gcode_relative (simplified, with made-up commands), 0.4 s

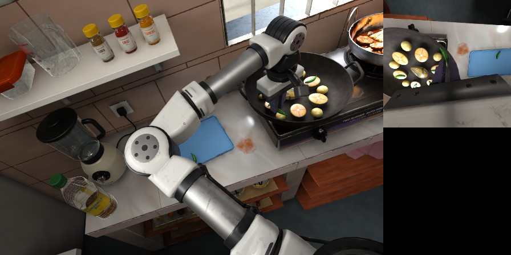R 661 -131 870, -1 0 -100, -27 96 1, 11. Base. Camera 288 102 1382, 62 3 -78, -25 -94 -24

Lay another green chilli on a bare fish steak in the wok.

G91 G1 X13.2 Y-44.3 Z-9.6 A0.0 B0.1 C-16.3 S8.4
